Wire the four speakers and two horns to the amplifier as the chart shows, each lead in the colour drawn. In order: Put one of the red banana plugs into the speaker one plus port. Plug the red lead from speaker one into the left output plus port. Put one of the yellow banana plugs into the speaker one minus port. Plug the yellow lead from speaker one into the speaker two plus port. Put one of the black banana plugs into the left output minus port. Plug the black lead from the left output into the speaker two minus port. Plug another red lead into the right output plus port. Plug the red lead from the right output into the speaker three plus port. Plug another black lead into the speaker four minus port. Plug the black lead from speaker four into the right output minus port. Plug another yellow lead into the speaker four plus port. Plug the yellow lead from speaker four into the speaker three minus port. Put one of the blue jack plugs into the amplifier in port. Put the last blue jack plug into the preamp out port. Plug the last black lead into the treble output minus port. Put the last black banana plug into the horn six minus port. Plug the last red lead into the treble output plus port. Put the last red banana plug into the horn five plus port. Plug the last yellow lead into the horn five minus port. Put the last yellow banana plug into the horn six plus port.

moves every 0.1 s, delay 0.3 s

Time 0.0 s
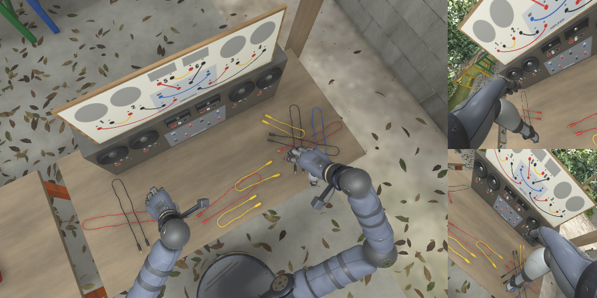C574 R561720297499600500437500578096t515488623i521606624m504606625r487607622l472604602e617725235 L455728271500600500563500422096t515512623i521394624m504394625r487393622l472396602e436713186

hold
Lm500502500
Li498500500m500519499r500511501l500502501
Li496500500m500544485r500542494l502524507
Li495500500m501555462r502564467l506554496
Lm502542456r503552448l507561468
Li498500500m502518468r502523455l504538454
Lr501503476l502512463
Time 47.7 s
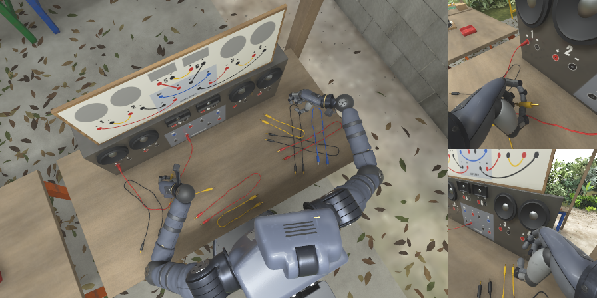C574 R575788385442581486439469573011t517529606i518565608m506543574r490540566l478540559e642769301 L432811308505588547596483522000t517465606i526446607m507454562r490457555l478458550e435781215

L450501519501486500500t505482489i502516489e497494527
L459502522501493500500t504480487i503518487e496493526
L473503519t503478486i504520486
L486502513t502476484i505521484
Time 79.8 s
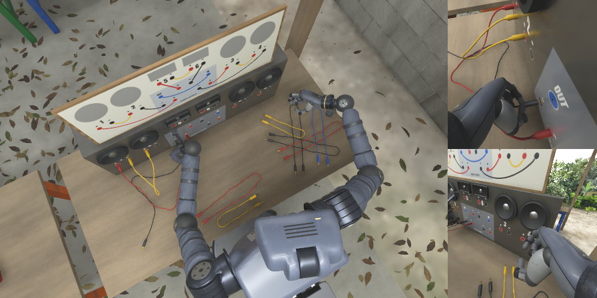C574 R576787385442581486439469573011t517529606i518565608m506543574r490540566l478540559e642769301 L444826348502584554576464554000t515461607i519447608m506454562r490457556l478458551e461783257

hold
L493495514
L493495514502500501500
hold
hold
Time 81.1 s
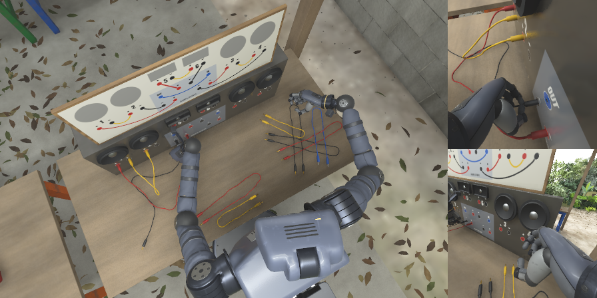C574 R576787385442581486439468573011t517529606i518565608m506543574r490540566l478540559e642769301 L444825350501584554575464555000t515460607i519447608m506454562r490457556l478458551e461782259

hold
hold
L496496509502502500500t506475481i506525480m500501500l500501500
L498498504501503500500t505482488i504518487m500500502r500501502l500501502
L499500500500503500500t503497497i501502496m500502506r500502506l501503504
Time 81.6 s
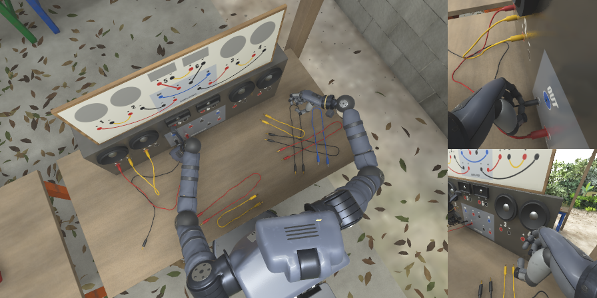C574 R576787384442581486439468573011t517529606i518565608m506543574r490540566l478540559e642769301 L444825350501585553575464555000t515460606i519446608m506454562r490457556l478458551e461782259

L501500498500503500500t502509500i499489499m500501507r500502505l500501505
L501501497t502512501i498487499r500502507l501502507
L501500495499501500500t501513502i498487501
R499499499 L501495491t500506500i499495501m500500502r500500504l501501503
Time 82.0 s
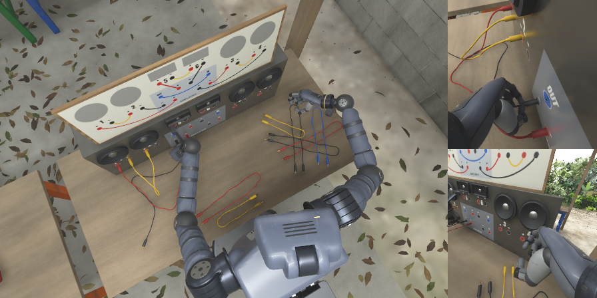C574 R576788386442581486439469573011t517529606i518565608m506543574r490540566l478540559e642769301 L445825350504584554577464552000t517464606i519442607m506456568r490459561l478460555e460783258

L500490486500502500500t500501499i500500501m500501505l500500501
L498487477500510501500i500502500e482507474
R501500500 L496485469499519501500m500500503e473506463
L494486467499527501500t500499500e468502457
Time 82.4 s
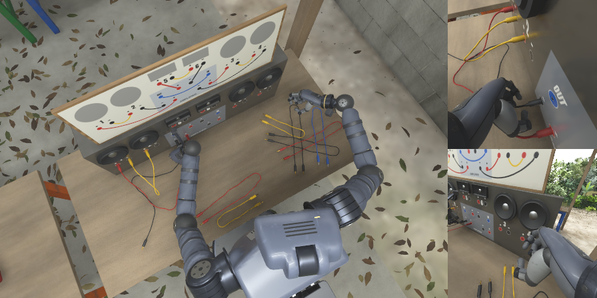C574 R575788385442581486439469573011t517529606i518565608m506543574r490540566l478540559e642769301 L445823346504585553578464551013t518473607i517433608m506456571r490460566l479461559e459785254

L493489470499533502500e465497457
L492492473498535502500e464492458
L492493475498535501500e465486460
L491494475499535500500
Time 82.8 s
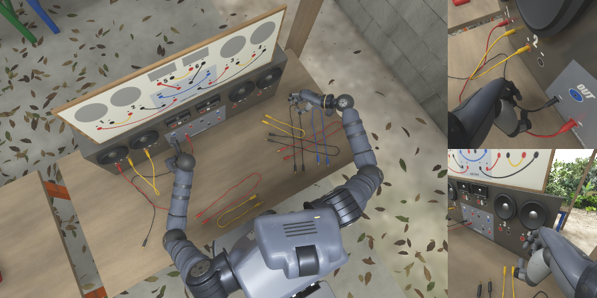C574 R576788385442581486439469573011t517529606i518565608m506543574r490540566l478540559e642769301 L443817331524586545594467513011t518472606i517434608m506457574r490459566l479461560e446786237

L491495473499535501500
L490496472499535501500
L490496473499534501500
L489497474499533501500
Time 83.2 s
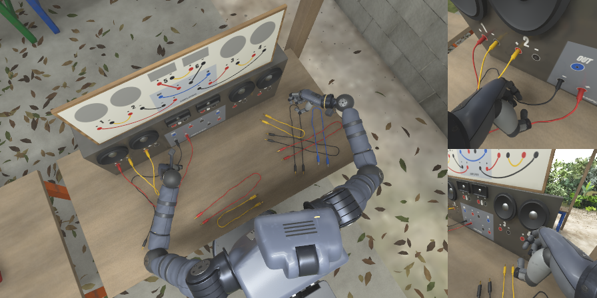C574 R576788385442581486439469573011t517529606i518565608m506543574r490540566l478540559e642769301 L440815319541587526588469465011t518472606i517434608m506457574r490459566l479461560e432779220

R500500500 L489498474499533501500
L489499473500532501500
L489500473501531501500
L489501473501530501500
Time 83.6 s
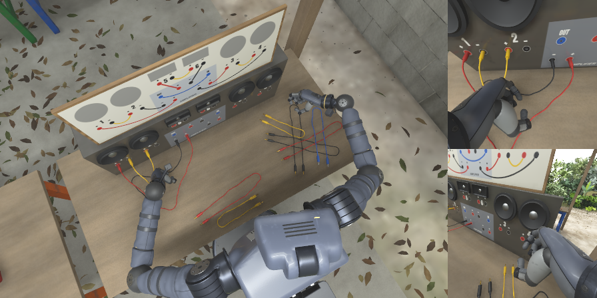C574 R576788385442581486439469573011t517529606i518565608m506543574r490540566l478540559e642769301 L436814307547588502562469428011t518472606i517434608m506457574r490459566l479461560e422768208

L490501473501530501500
L489502473502529501500
L489503473502529501500
L489504472502529500500
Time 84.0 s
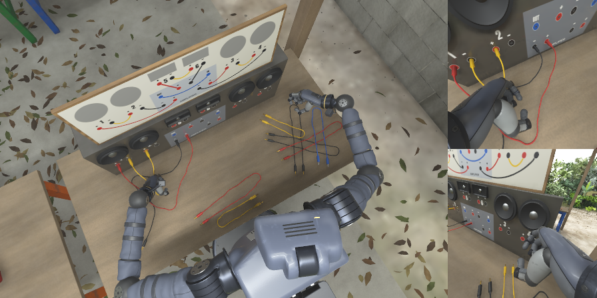C574 R576788385442581486439469573011t517529606i518565608m506543574r490540566l478540559e642769301 L431814294542589484525472407011t518472606i517434608m506457574r490459566l479461560e417758200

L488504472503529500500
L488504471504530499500
L488505471504530498500
L488506471503530498500
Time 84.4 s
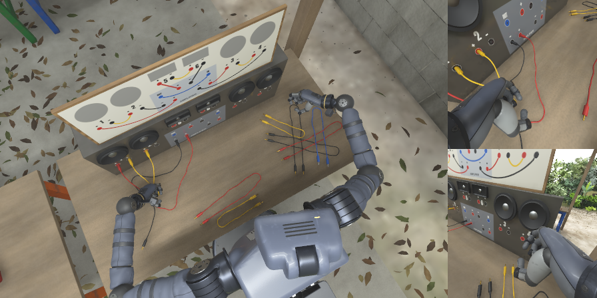C574 R576788385442581486439469573011t517529606i518565608m506543574r490540566l478540559e642769301 L426816283533590473490475404011t518472606i517434608m506457574r490459566l479461560e415753196

L488507471503531497500
L487507470503532496500
L487508470503533496500
L488508471503533496500
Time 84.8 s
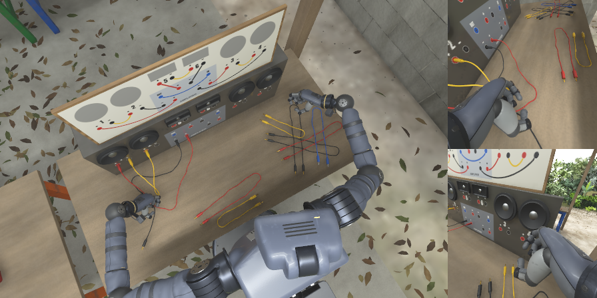C574 R576788385442581486439469573011t517529606i518565608m506543574r490540566l478540559e642769301 L420818270522591465448481417011t518472606i517434608m506457574r490459566l479461560e415752195

L489508472502533495500
L489509474501534495500
L490510476500535495500
L491510478500535495500
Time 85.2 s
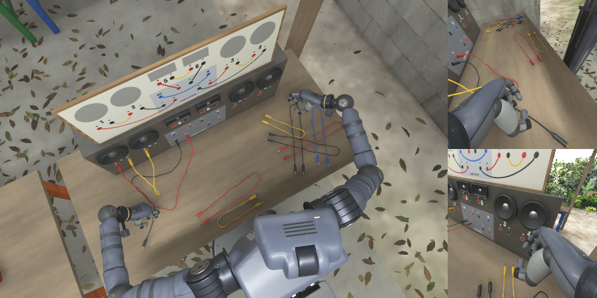C574 R576788385442581486439469573011t517529606i518565608m506543574r490540566l478540559e642769301 L414822256509592461411490456011t518472606i517434608m506457574r490459566l479461560e415754198

L492509480500535495500
L493509482499534496500
L495510485499532497500e498499509
L496510489499522498500e497496507
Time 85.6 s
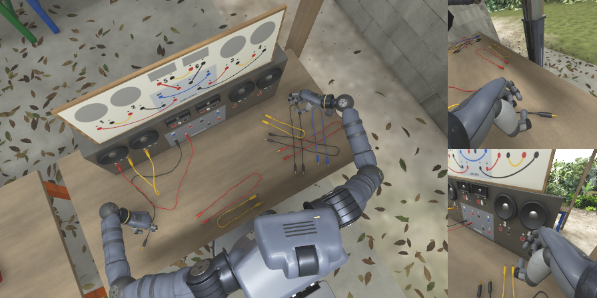C574 R576788385442581486439469573011t517529606i518565608m506543574r490540566l478540559e642769301 L410826247497592460400496500011t518472606i517434608m506457574r490459566l479461560e415756203

L497509493499512499500e498497504
L498507496e499499502
L499503499500501500500
L500500500
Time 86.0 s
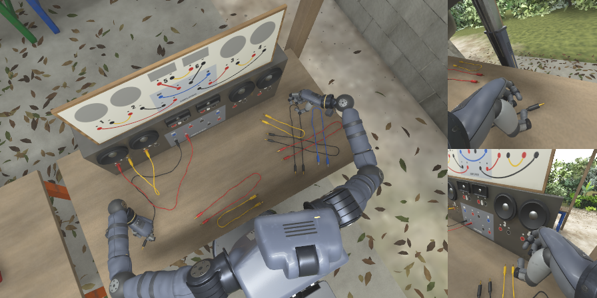C574 R576788385442581486439469573011t517529606i518565608m506543574r490540566l478540559e642769301 L408830242486591461406500534011t518472606i517434608m506457574r490459566l479461560e415756206

hold
L500501499
L499507496
L498514493
L498517492
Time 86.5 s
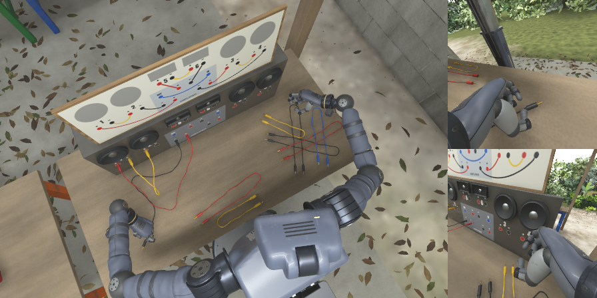C574 R576788385442581486439469573011t517529606i518565608m506543574r490540566l478540559e642769301 L408831242486591461406500534011t518472606i517434608m506457574r490459566l479461560e414756206

L498515493
L498512496
R500500500 L499508498
L500505500
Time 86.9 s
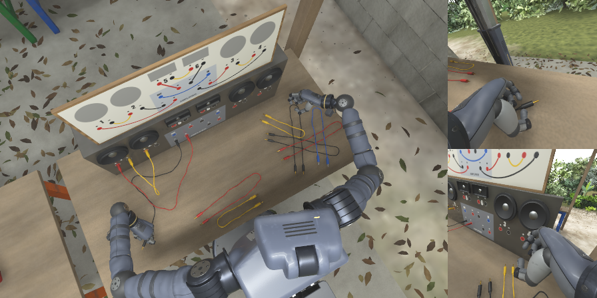C574 R576788385442581486439469573011t517529606i518565608m506543574r490540566l478540559e642769301 L407838239486591461406500534011t518472606i517434608m506457574r490459566l479461560e415758206

L500503500
L500502500
hold
hold
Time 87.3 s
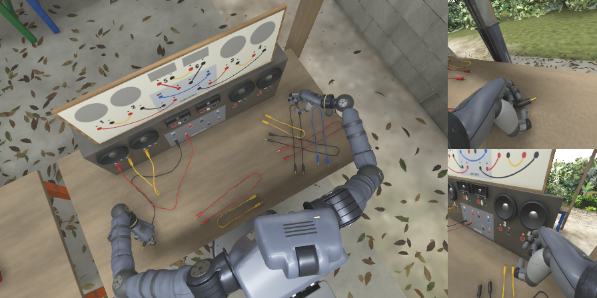C574 R576788385442581486439469573011t517529606i518565608m506543574r490540566l478540559e642769301 L406840239486591461406500534011t518472606i517434608m506457574r490459566l479461560e416759207

L500500500t500496500i501505500
L500499500
Li501505500
L500499500t500498500i501505500
Lt500498500i500505500
Lt500498500i500505500
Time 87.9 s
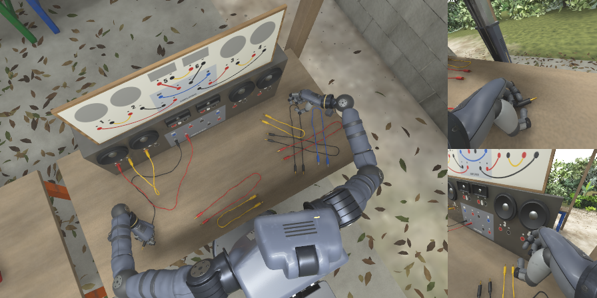C574 R575788385442581486439469573011t517529606i518565608m506543574r490540566l478540559e642769301 L406840239486591461406500534005t518468606i518439608m506457574r490459566l479461560e416759207

Lt500497500i499500500
Lt501492496i502508495m500500499r500500499l500500499
Lt502483489i504517488m500500497r500500497l501500497
Lt503477484i505523482
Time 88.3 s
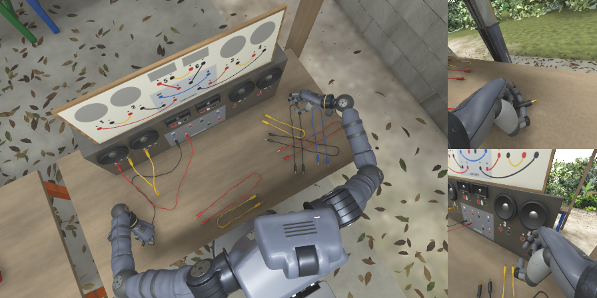C574 R576788385442581486439469573011t517529606i518565608m506543574r490540566l478540559e642769301 L406840239486591461406500534002t518466607i518443608m506456574r490459566l479461560e416759207

Lm500500497r500500497
Lt502478486i505522484m500500497r500500497l501499497
Lt502482489i504519488m500500497
Lt501487492i503516491m500500497r500500497
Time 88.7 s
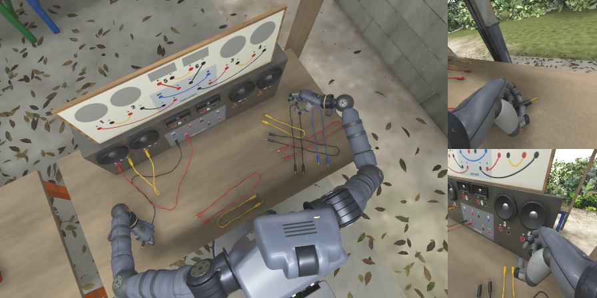C574 R575788385442581486439469573011t517529606i518565608m506543574r490540566l478540559e642769301 L406840239486591461406500534000t518464606i519444607m506456572r490459563l479461557e416759207

Lt501490494i503512493m500500497r500500497l500500498
Lm500500497l500500498
Lm500500497r499499497l500500498
hold
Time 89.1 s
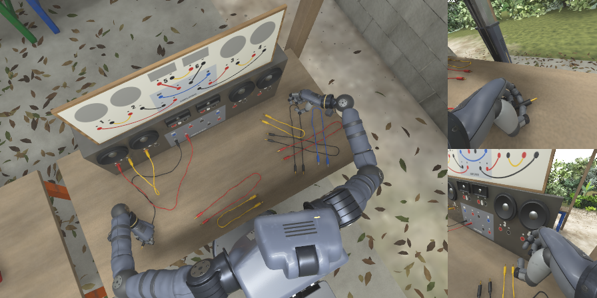C574 R576788385442581486439469573011t517529606i518565608m506543574r490540566l478540559e642769301 L406839239486591461406500534000t518465606i518444608m506456567r491460560l479460554e416759207

Lm500499498l500499499
L501496500500498500500
L501491501500496500500
L503486504500490501500m500499499r500499499l500499499
L506484507500481502500
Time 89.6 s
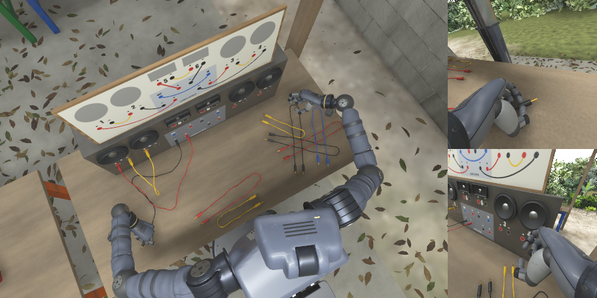C574 R576788385442581486439469573011t517529606i518565608m506543574r490540566l478540559e642769301 L407839239487591461406500533000t518465606i518444608m506455564r490459557l479459552e416759207

L511485510499473504500
L516486513498468505500
L522487516497467505500
L526488518496467505500t501487492i503514490r500499500
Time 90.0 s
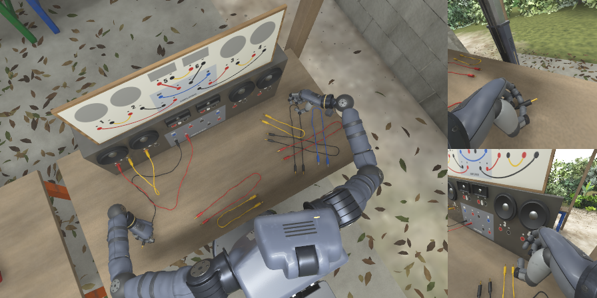C574 R576788385442581486439469573011t517529606i518565608m506543574r490540566l478540559e642769301 L409833241492591459401498514000t518465606i519444608m506455563r490458556l478458551e415756203

L529490521495468505500t501484490i504517488
L530491522494469505500t502482488i504519486
L531491523493470504500t502479487i505521484
L532491523493470503500t502477485i505522482e499494493
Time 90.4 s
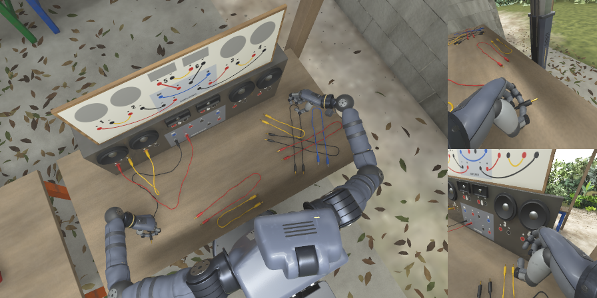C574 R575788385442581486439469573011t517529606i518565608m506543574r490540566l478540559e642769301 L419828248506589454406489466000t518465606i519444608m506455563r490458556l478458551e415753197

L532491524493470502500t503476484i506523481
L531492524492470502500
L529493524493470501500
L527493525494470500500
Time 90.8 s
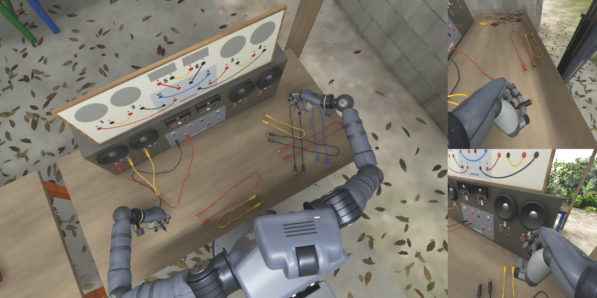C574 R575788385442581486439469573011t517529606i518565608m506543574r490540566l478540559e642769301 L435823259525584452435478428000t518464606i519444608m506455563r490457556l478458551e415752194

L525492525494470499500
L523493524495470499500
L519493523496469499500
L515493522497470499500t502478485i505522482
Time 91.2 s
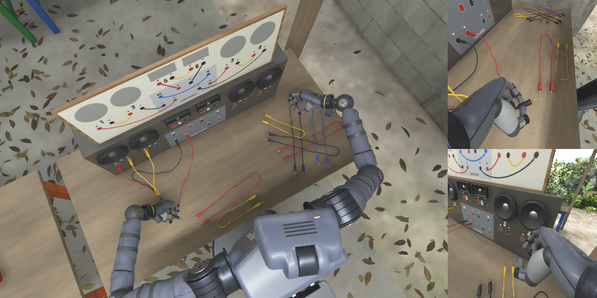C574 R576788385442581486439469573011t517529606i518565608m506543574r490540566l478540559e642769301 L446821269542580457467470411000t518464606i518444608m506455563r490457556l478458551e415752193

L511493522498471499500t502481487i505520484r500499499
L508494521499471499500t501483490i504518487m500500499
L503494520500471500500t501487493i503515490l500499499
L499494519500472501500t500490494i502512492
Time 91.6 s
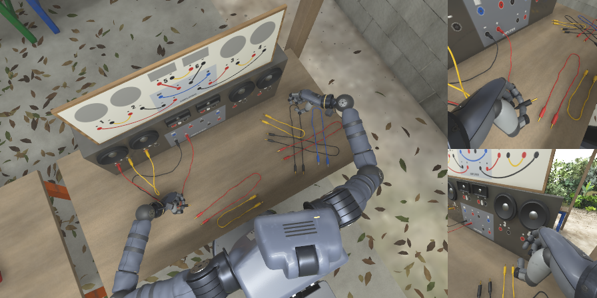C574 R576788385442581486439469573011t517529606i518565608m506543574r490540566l478540559e642769301 L455817281560577478512465407000t518464606i519444608m506455563r490457556l478458551e416752192

L495494518500471502500
L492495518501470503500i501512492l500500501
L488495519501469504500t502488493i498512492
L484495520501468505500m500500501
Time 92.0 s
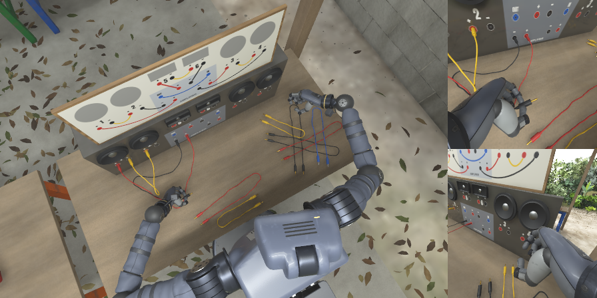C574 R576788385442581486439469573011t517529606i518565608m506543574r490540566l478540559e642769301 L456815289563578501545465418000t517465606i522444608m506455562r490456555l478457550e417755191

L481494521500466506500t503485492i501515490
L478495521499465507500t503482490i502517488
L477496522498465507500t504480488i503519486
L478497523498465506500t504478485i505521483e522532542
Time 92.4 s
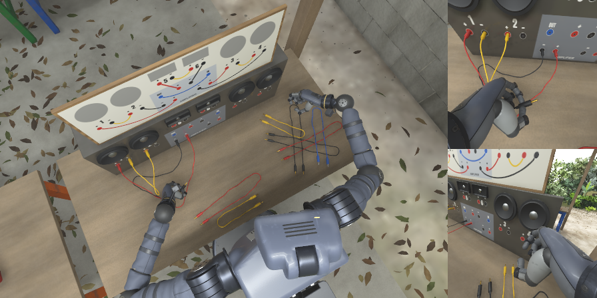C574 R576788385442581486439469573011t517529606i518565608m506543574r490540566l478540559e642769301 L450813299551581529579470447001t517465606i521444608m506455562r490456555l478458551e424766194

L480498525497464504500t504476484i506523481e523528550
L481498526497464503500e525524556
L484499531497465502500e527518562
L487500536498466501500e528510566
